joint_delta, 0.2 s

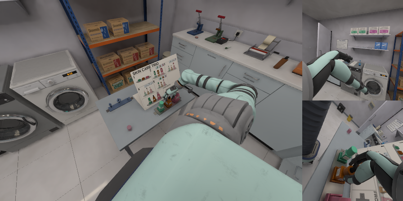R joints -26 67 9 92 127 -73 -59, 255 -505 84, 0 -1 -100, 58 81 0, 31, tips 13 17 105, 20 61 105, 5 61 105. L joints -46 55 69 130 118 -44 48, 283 452 471, 65 -61 -46, -76 -51 -40, 81, tips 13 10 103, 18 -89 104, 3 -89 105. Torso joints 411. Base. Head -49 51. Camera 42 -57 658, 41 -47 -78, -75 -66 0

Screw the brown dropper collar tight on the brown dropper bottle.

R622522414413602280361499t500500500i500500500m500500500 B500500500 E500500
